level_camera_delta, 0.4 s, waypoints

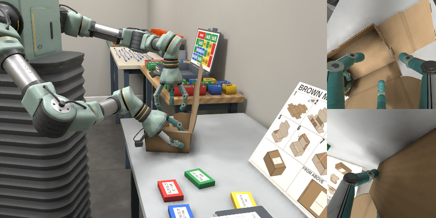R 66 440 1059, 78 62 0, 7 -9 99, 10, tips 0 -15 146, 10 7 145, -10 8 145. L 38 363 1250, 3 100 -1, 7 0 100, 81, tips 0 49 147, 42 -24 147, -42 -24 147. Base. Camera 478, 1 29 96, 100 -2 0

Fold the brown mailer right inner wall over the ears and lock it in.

R501508498500500495502t500501500i503499501m497499501 L505501546500500501501t500500501i500500500m500500500 B500500500
